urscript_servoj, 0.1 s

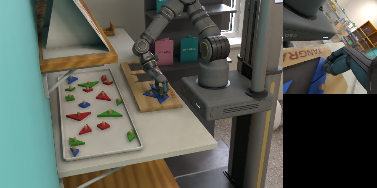R joints 84 48 76 129 -14 61 -110, 302 10 38, -1 3 -100, -41 91 4, 7, tips 13 28 104, 20 47 105, 6 48 105. Torso joints 510. Base. Camera 749 1346 736, -23 -87 -44, -96 27 -3
servoj([1.4694, 0.8323, 1.3293, 2.2433, -0.2461, 1.0692, -1.9146])
rq_move(232)
set_thumb([0.013, 0.028, 0.104])
set_index([0.020, 0.047, 0.105])
set_middle([0.006, 0.048, 0.105])
set_torso([0.510])
set_base([0.000, 0.000, 0.0000])

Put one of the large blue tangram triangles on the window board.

servoj([1.4674, 0.8339, 1.3260, 2.2421, -0.2479, 1.0683, -1.9155])
rq_move(219)
set_thumb([0.013, 0.025, 0.104])
set_index([0.020, 0.050, 0.105])
set_middle([0.006, 0.050, 0.105])
